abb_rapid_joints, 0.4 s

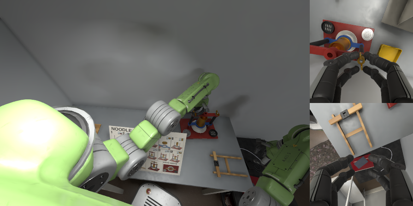R joints 21 -3 66 45 127 139 107, 512 -361 189, 0 0 -100, 100 -2 0, 31, tips 18 -24 147, 18 23 147, -18 23 147, -18 -23 146. L joints -19 29 64 2 39 -116 4, 610 19 226, 0 0 -100, -60 80 0, 8, tips 18 12 147, 18 -12 146, -18 -11 146, -18 12 146. Torso joints 805. Base. Head 28 50. Camera 103 34 848, 56 30 -77, 47 -88 0
T_ROB_R: MoveAbsJ [20.8,-3.0,66.1,45.3,126.9,139.0,106.9], vmax, fine, tool0;
T_ROB_R: g_MoveTo 30.6;
T_ROB_R: Set_thumb [18.4,-23.6,146.7];
T_ROB_R: Set_index [18.4,23.1,146.6];
T_ROB_R: Set_middle [-18.4,23.2,146.5];
T_ROB_R: Set_ring [-18.4,-23.3,146.4];
T_ROB_L: MoveAbsJ [-18.6,29.4,63.6,1.8,38.8,-116.1,3.8], vmax, fine, tool0;
T_ROB_L: g_MoveTo 8.3;
T_ROB_L: Set_thumb [18.3,12.3,147.0];
T_ROB_L: Set_index [18.4,-12.0,146.4];
T_ROB_L: Set_middle [-18.4,-11.4,146.2];
T_ROB_L: Set_ring [-18.4,11.6,146.0];
Set_torso [805.4];
Set_base [0.0,0.0,0.0];
Set_head [27.9,50.2];

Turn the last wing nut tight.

T_ROB_R: g_MoveTo 30.8;
T_ROB_R: Set_index [18.4,23.9,146.5];
T_ROB_R: Set_middle [-18.4,23.5,146.4];
T_ROB_R: Set_ring [-18.4,-23.8,146.3];
T_ROB_L: MoveAbsJ [-18.5,28.1,59.5,10.2,41.4,-120.8,-42.1], vmax, fine, tool0;
T_ROB_L: g_MoveTo 8.1;
T_ROB_L: Set_thumb [18.3,12.2,147.0];
T_ROB_L: Set_index [18.4,-11.9,146.3];
T_ROB_L: Set_middle [-18.4,-11.7,146.3];
T_ROB_L: Set_ring [-18.4,11.5,147.2];
Set_head [27.8,50.1];
